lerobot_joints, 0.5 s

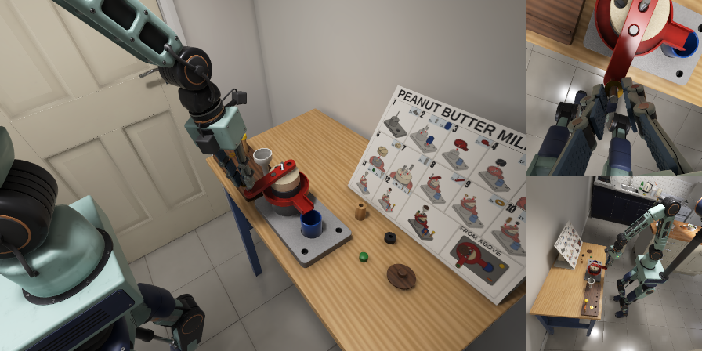R joints 16 9 18 136 -10 27 -20, 391 2 191, 15 -2 -99, 49 -87 9, 22. Torso joints 410. Base. Camera 190 -466 640, 36 65 -67, 79 -59 -16
{"j1.pos": 16.1, "j2.pos": 9.4, "j3.pos": 18.5, "j4.pos": 136.0, "j5.pos": -9.7, "j6.pos": 26.7, "j7.pos": -19.5, "grip.pos": 16, "t1.pos": 409.7, "forward.pos": 0.0, "left.pos": 0.0, "turn_left.pos": 0.0}

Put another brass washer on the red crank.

{"j1.pos": 14.1, "j2.pos": 14.0, "j3.pos": 16.6, "j4.pos": 135.9, "j5.pos": -13.5, "j6.pos": 23.0, "j7.pos": -16.0, "grip.pos": 13, "t1.pos": 409.7, "forward.pos": 0.2, "left.pos": 0.2, "turn_left.pos": 0.0}
